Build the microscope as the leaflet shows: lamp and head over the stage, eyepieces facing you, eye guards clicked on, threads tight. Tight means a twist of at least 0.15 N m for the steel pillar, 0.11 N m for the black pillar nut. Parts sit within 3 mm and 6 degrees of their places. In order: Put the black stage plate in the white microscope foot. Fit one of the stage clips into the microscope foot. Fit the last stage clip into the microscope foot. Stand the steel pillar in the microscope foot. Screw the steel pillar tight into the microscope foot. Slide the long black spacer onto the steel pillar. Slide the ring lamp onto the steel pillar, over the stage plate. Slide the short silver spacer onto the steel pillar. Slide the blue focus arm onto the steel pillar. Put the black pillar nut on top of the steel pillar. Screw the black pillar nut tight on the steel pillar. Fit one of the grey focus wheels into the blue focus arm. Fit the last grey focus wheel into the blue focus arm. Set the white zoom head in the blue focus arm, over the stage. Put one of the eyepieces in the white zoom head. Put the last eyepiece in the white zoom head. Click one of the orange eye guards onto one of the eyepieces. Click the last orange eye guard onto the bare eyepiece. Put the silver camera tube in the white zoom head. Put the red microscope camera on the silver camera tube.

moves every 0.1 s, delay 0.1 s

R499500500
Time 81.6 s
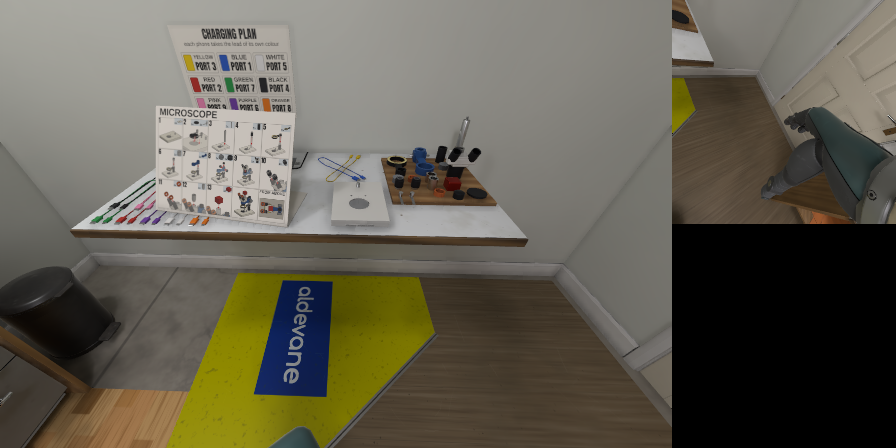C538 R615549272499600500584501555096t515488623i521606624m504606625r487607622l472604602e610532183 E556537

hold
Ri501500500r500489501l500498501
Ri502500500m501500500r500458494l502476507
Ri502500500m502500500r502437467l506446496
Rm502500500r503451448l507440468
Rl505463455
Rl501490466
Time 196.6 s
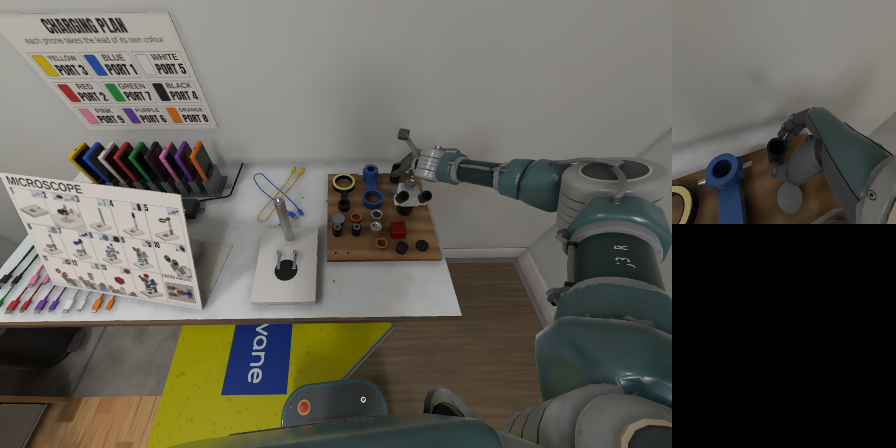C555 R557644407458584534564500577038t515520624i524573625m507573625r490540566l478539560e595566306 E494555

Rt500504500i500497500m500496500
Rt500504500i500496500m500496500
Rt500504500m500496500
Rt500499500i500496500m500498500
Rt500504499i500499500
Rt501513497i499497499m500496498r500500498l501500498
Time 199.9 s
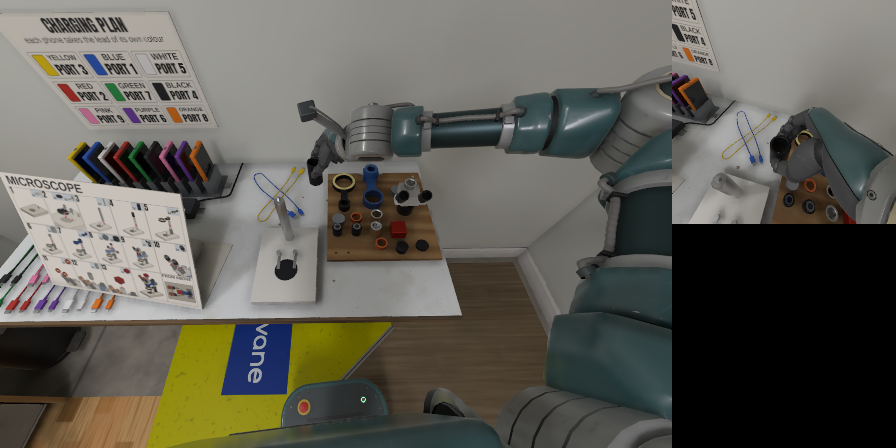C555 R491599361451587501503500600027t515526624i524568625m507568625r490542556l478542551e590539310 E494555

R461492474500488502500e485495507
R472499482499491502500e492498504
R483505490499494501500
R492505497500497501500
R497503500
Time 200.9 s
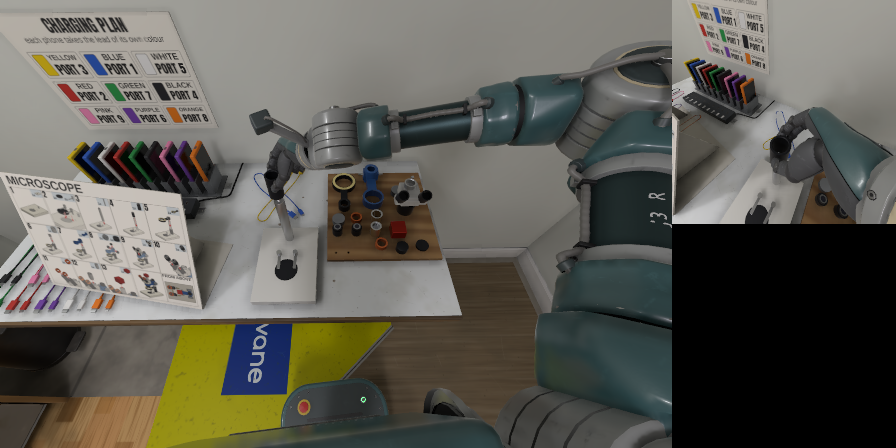C555 R473597348449585491482500598027t515526624i524568625m507568625r490542556l478542551e581538315 E494555

R499512501500500498500
R499511501
R499509501
R499506501
hold
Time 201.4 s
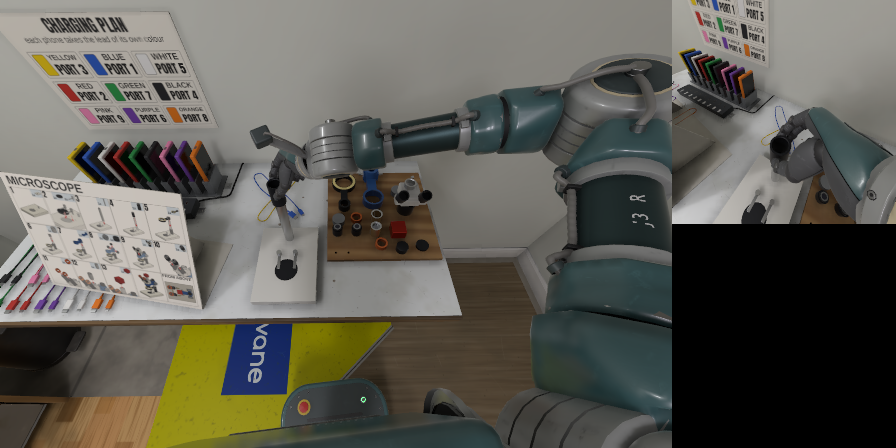C555 R473602348451587490481501598027t515526624i524568625m507568625r490542556l478542551e579541316 E494555

hold
hold
R499511501
R499521501t503518495i498490497m499490496r500501500e503510500
R498529501e502514501
R498532501e502518501
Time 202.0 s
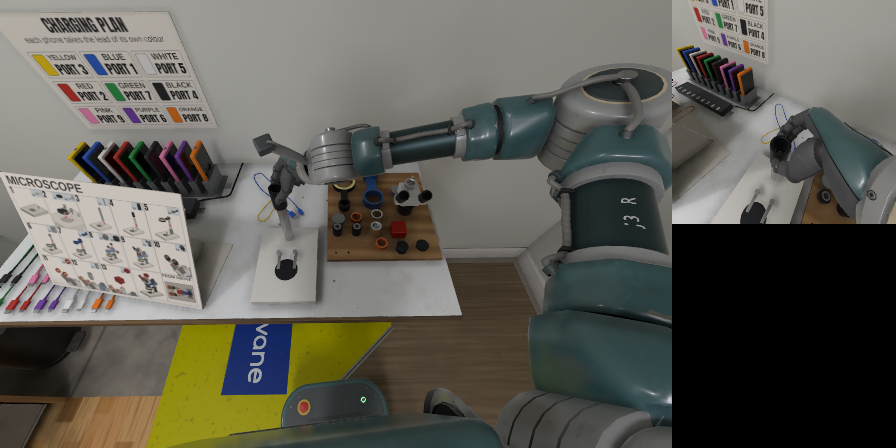C555 R473607348451587490482501598027t515526624i524568625m507568625r490542556l478542551e579543316 E494555

R499532501e501520501
R499532500
R499533500
R499534501
R499532501e499520499
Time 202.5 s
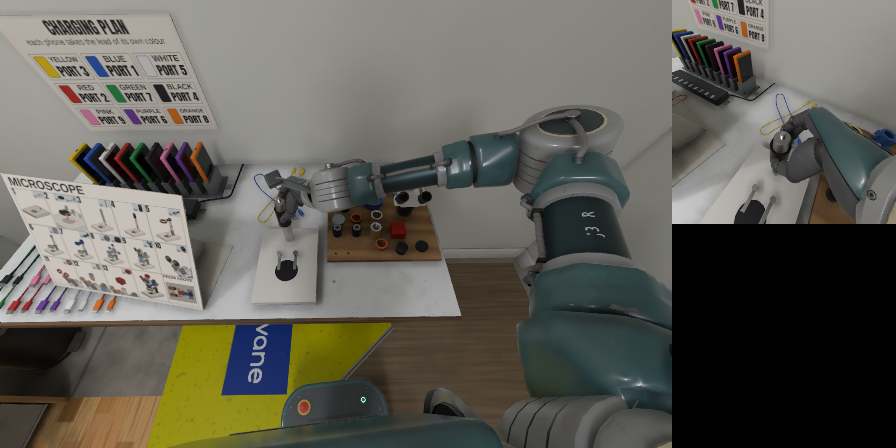C555 R473626348451587490481501598027t516526624i523568625m506567625r490543556l478542551e577559318 E494555

R499532501e501520498
R499529500e502519497
R499526500e501516497
R499519500e500511498
R499513501
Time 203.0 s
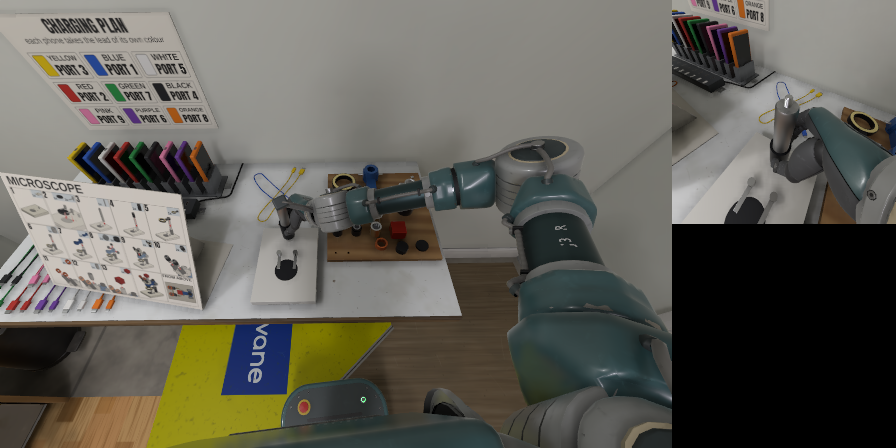C555 R473639348451587490482501598027t516526624i523568625m506567625r490543556l478542551e576567317 E494555

hold
R499503501t501518495m500491497
hold
hold
R499503501t500509498i499495499m500495499
R499505501t501500500i500499500m500499500
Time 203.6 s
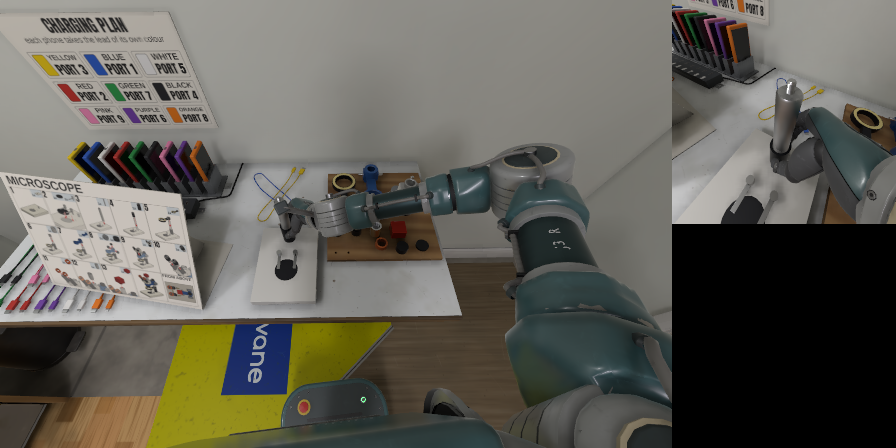C555 R473642348451587490482501598027t516525624i523568625m506567625r490543556l478542551e575569317 E494555

Rt500499500i500501500m500501500
R500503500t500499500i500502500m500502500
R503494501t500499500i500503500m500503500
R508483503t500498500i500503500m500503500
R514474504t500492500i500509500m500508500r500498503l501498502e518473496
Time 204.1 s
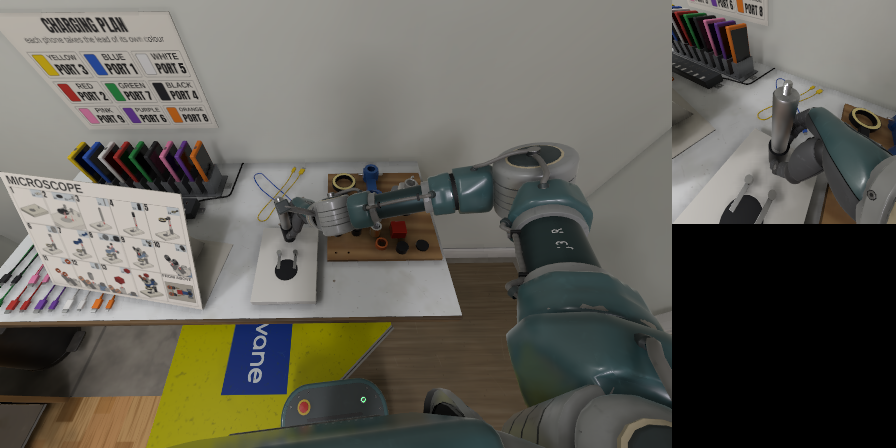C555 R475639348451587490482501598033t516523624i524571625m506571625r490543556l478542551e577566317 E494555

R519471506498503499500t499488500i500512500m500512500r500497504l500499503
R521476511495511495500i500509500r500498507l501498505
R522485516491520491500l500499504
R522493519488526489500r500500504
R522498521488530487500l500500502e483480507
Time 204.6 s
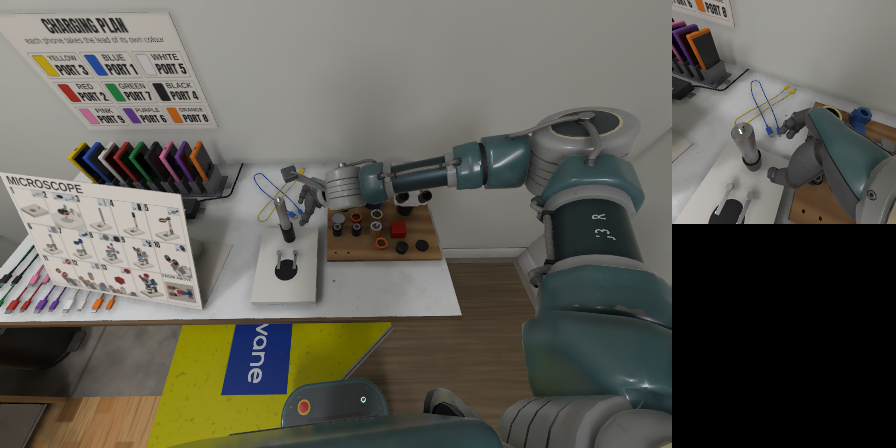C555 R487628354458590492509513599057t515511624i524583625m506583625r490540564l478540557e580553317 E494555

R521501522489533486500r500500502e477483509
R520503522490534487500l501500502e475492509
R519506521491534487500e475496508
R519508521492534487500e472501508
R518509520494534487500e468504508
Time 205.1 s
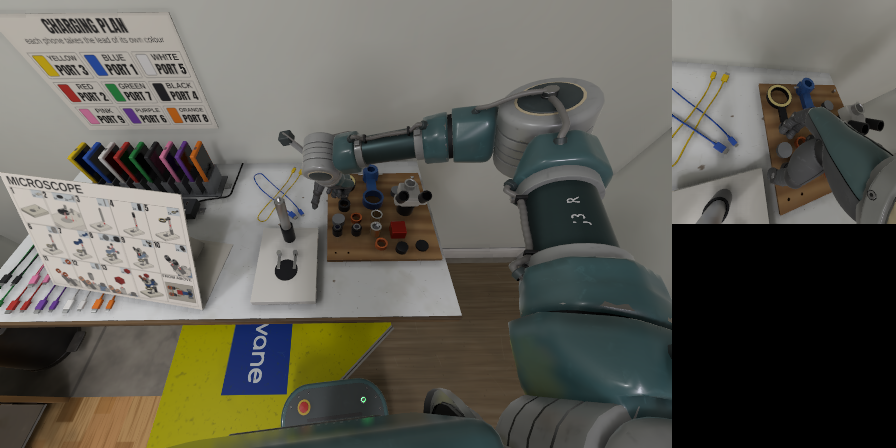C555 R499629364474596495562521575057t515511624i524583625m506583625r490540566l479540559e568549321 E494555

R517511520495535488500
R516513520497535488500
R516515519498534489500
R513516516499529490500
R510517513500524492500
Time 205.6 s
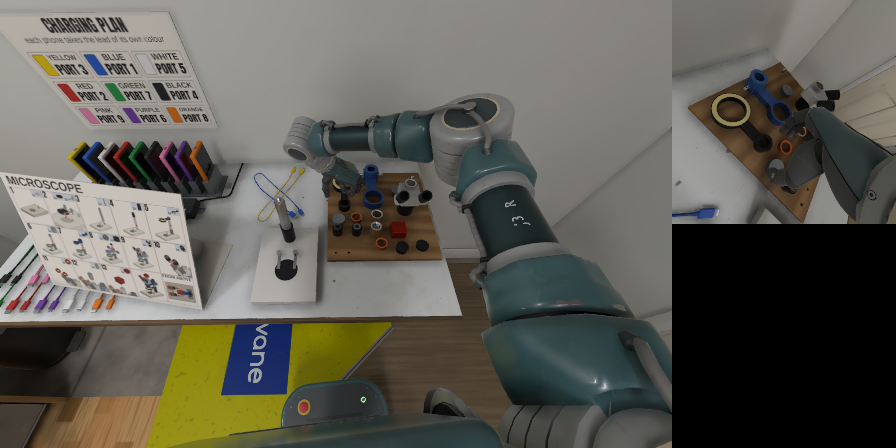C555 R510636375494600498598506516057t515511624i524583625m506583625r490540566l479540559e546558324 E494555

R506516509501516495500
R503514505501509497500
R501508503501504498500
R499504502
hold
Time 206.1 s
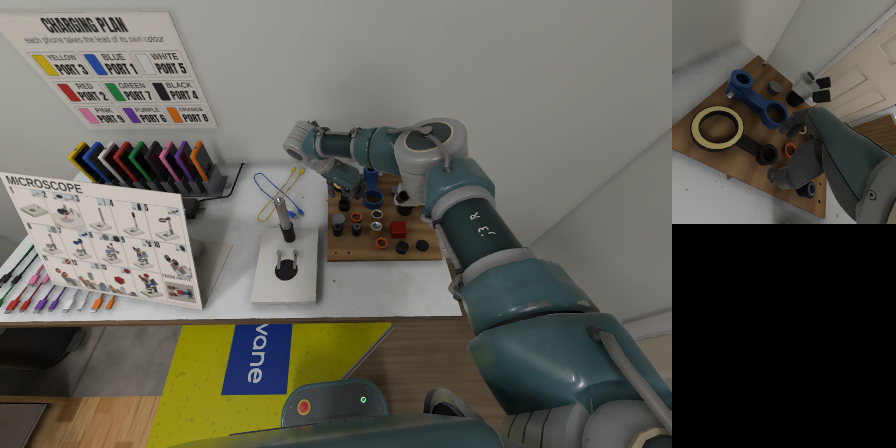C555 R512641377500600500600500499057t515511624i524583625m506583625r490540566l479540559e539563323 E494555

R499502501
R499503501t500503500i500497500m500497500
R499508501t500505500i500495500m500495500e501499500
R499515501t500505500i500495500
R499520501t500504500i500495500m500495500
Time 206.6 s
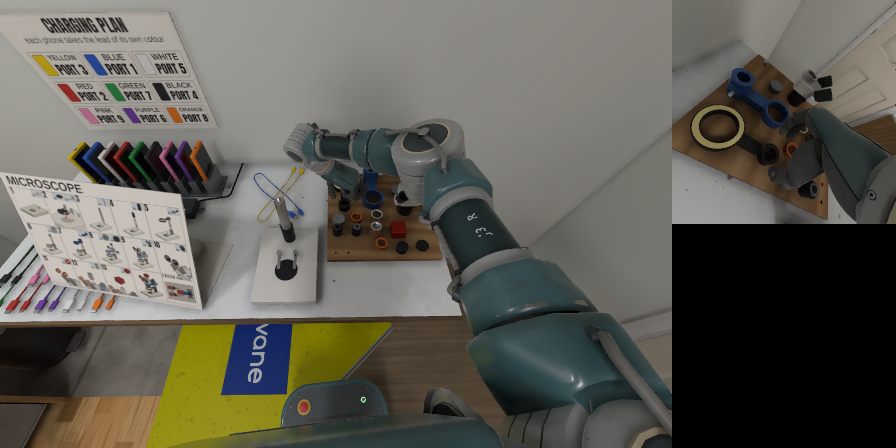C555 R512644377500600500600500500049t515515624i524578625m506578625r490540566l479540559e538565323 E494555

R499523501t500504500i500495500m500495500
R499521501t500504500i500495500m500495500
R499515501t500504500i500495500m500495500
R499509501t500504500i500495500m500495500
Rt500504500i500495500m500495500
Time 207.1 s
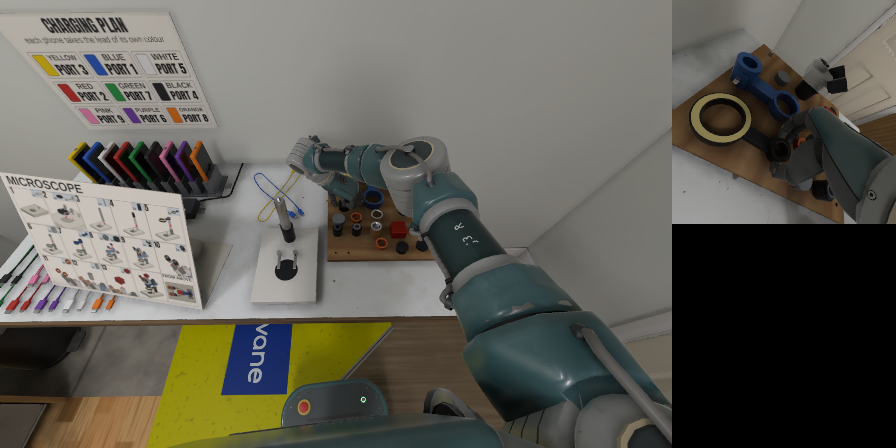C555 R513652377500600500600500500035t515520624i524570625m506571625r490540566l479540559e535570322 E494555

Rt500505500i500495500m500495500
Rt500501500i500499500m501500500
Rt501518496i499492498m500493497r500500499l500500499
Rt503535488i498484495m499485494r500500497l500500497
Rt505545480i497478492m499480491
Rt505540483i497479493m499481492r500500497l501501498
Rt504534488i498481494m499483494r500500497l501501498
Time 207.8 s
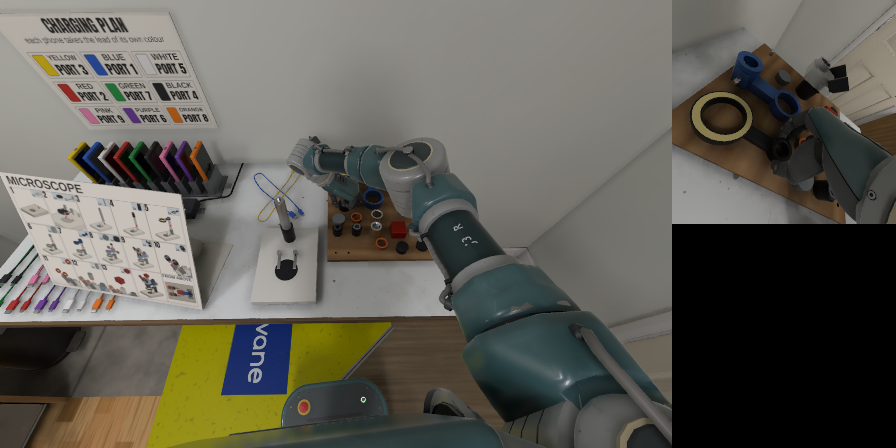C555 R513652377500600500600500500029t514524624i524568625m506568625r490540563l478540556e535570322 E494555

Rt504531489i498482495m499484494l501501498
R499500501r500500497l500500498
R499492501l500500498
R498481500499500500500t504532488i498482494r500501497l500500498
R496465499499496500500e515471506
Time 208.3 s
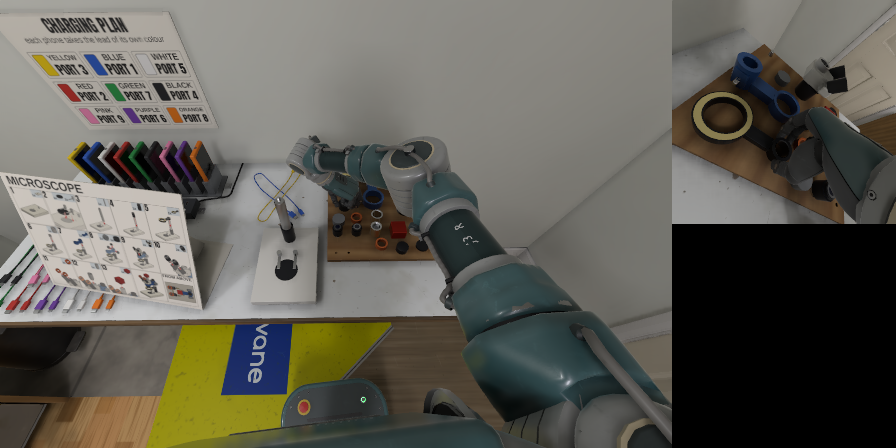C555 R513650377500600499600500500029t515524624i524568626m505567625r490540559l479541553e537568323 E494555

R493453497500489500500t504534487i497481494m500484494r500501498l500501498
R490447494500478500500t504539484i497479492m500482492r500501498
R485450491499469500500t505542481i497476491m500480491
R483457490499464500500t505544480i497475491m500479491r500501499e526459498
R483465489499462500500r500502499e525464496
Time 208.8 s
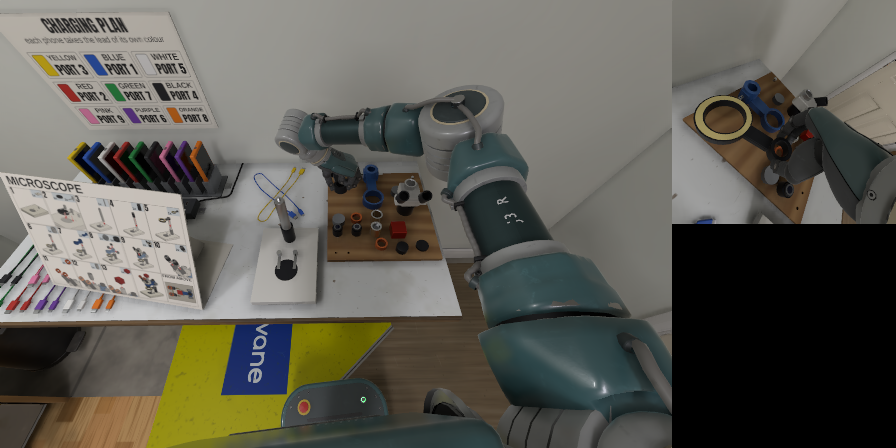C555 R507624374500600499593501536029t516524624i524568625m506567624r490542556l478542551e549546324 E494555

R483472488499462500500e527471494
R482477488499463501500e527477493
R482481489499463501500e527480492
R482483489499463501500
R482485489499462501500
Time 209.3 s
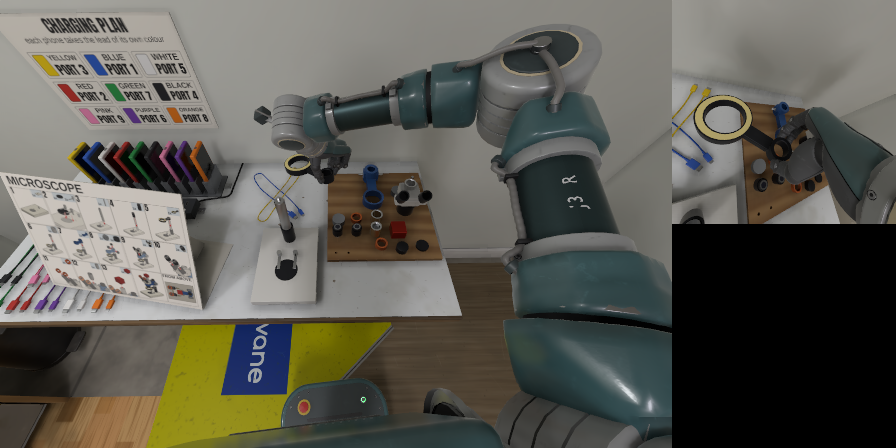C555 R498610367500600497546502589029t516524624i523568626m506567625r490543555l478542551e561534321 E494555

R482487489499462501500
R482489489499463502500e526493491
R482490489499463502500e524495491
R482492489499463502500e523499492
R482494489499462502500e519503494
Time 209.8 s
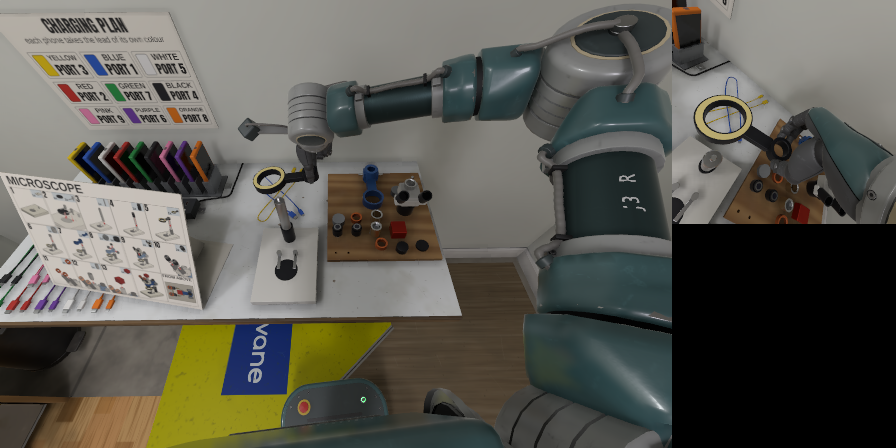C555 R490603361500600496484504599029t516524624i523568626m506567625r490543555l478542551e570532318 E494555

R482495489499462502500e516504495
R483496489499463502500
R482498490499463502500
R482500490498463502500
R483502490498463503500
